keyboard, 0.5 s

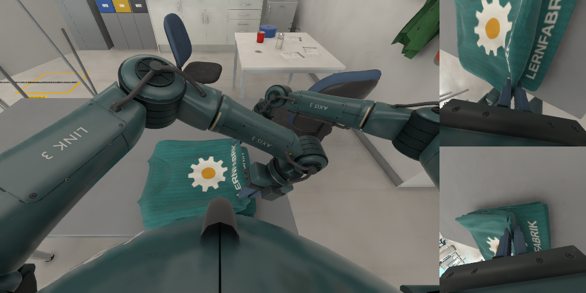R 65 441 415, -49 87 0, 87 49 0, 7. L 71 442 206, -49 87 0, 87 49 0, 8. Base. Head 0 49. Camera 1364, 0 75 66, 100 0 0

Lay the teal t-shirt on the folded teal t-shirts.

R> d16 f27 x1 L> d16 f27 w1 x4
